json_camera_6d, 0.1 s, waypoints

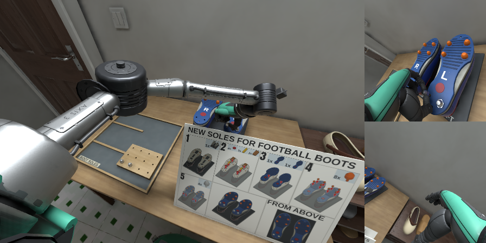R 463 -155 139, 3 71 70, 34 -67 66, 96, tips 15 -12 123, 21 106 124, 4 106 125, -13 107 122, -28 104 102. L 175 16 558, 4 71 70, 46 61 -64, 4, tips 18 -33 106, 19 -59 108, 7 -45 63, -10 -43 56, -22 -42 51. Base. Head 20 39. Camera 556, -4 -71 -70
{"right": {"position": [0.463, -0.155, 0.139], "rotation": [-0.940, -0.215, 0.264, 0.338, -0.669, 0.662], "gripper": 0.096, "thumb": [0.015, -0.012, 0.123], "index": [0.021, 0.106, 0.124], "middle": [0.004, 0.106, 0.125], "ring": [-0.013, 0.107, 0.122], "little": [-0.028, 0.104, 0.102]}, "left": {"position": [0.175, 0.016, 0.558], "rotation": [0.887, -0.350, 0.301, 0.460, 0.613, -0.643], "gripper": 0.004, "thumb": [0.018, -0.033, 0.106], "index": [0.019, -0.059, 0.108], "middle": [0.007, -0.045, 0.063], "ring": [-0.010, -0.043, 0.056], "little": [-0.022, -0.042, 0.051]}, "base": [0.000, 0.000, 0.000], "head": [0.349, 0.681]}

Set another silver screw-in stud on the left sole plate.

{"right": {"position": [0.463, -0.156, 0.138], "rotation": [-0.940, -0.215, 0.265, 0.340, -0.671, 0.659], "gripper": 0.096, "thumb": [0.015, -0.012, 0.123], "index": [0.021, 0.106, 0.124], "middle": [0.004, 0.106, 0.125], "ring": [-0.013, 0.107, 0.122], "little": [-0.028, 0.104, 0.102]}, "left": {"position": [0.175, 0.019, 0.559], "rotation": [0.890, -0.346, 0.298, 0.455, 0.613, -0.646], "gripper": 0.000, "thumb": [0.019, -0.039, 0.103], "index": [0.020, -0.051, 0.104], "middle": [0.007, -0.044, 0.063], "ring": [-0.010, -0.044, 0.055], "little": [-0.021, -0.041, 0.052]}, "base": [0.000, 0.000, 0.001], "head": [0.344, 0.676]}
